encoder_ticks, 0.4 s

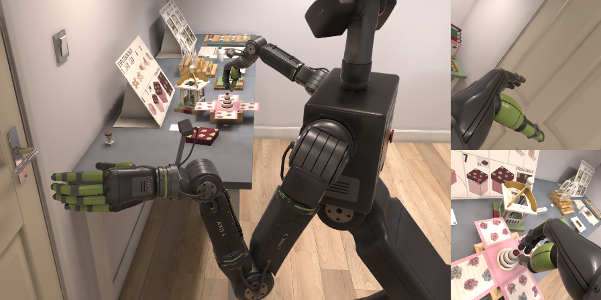R joints 51 56 -19 63 46 -69 19, 583 -584 134, 11 7 -99, 86 -50 6, 6, tips 15 36 125, 23 57 126, 6 57 126, -10 40 66, -21 39 59. L joints 18 11 38 143 1 -68 72, 417 470 347, 100 5 -8, 2 -96 -27, 96, tips 15 12 123, 21 -106 124, 4 -106 125, -13 -107 122, -28 -104 102. Torso joints 376. Base. Camera -119 1020 773, 36 -81 -47, -91 -41 -1
2626,2682,1834,2762,2573,1258,2263,6,15,36,125,23,57,126,6,57,126,-10,40,66,-21,39,59,2254,2173,2476,3671,2057,1277,2868,96,15,12,123,21,-106,124,4,-106,125,-13,-107,122,-28,-104,102,376,0,0,2048

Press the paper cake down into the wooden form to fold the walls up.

2655,2679,1786,2768,2544,1240,2171,5,15,37,125,23,56,125,6,57,126,-10,40,66,-21,39,59,2254,2173,2475,3671,2058,1276,2868,96,15,12,123,21,-106,124,4,-106,125,-13,-107,122,-28,-104,102,376,0,0,2048
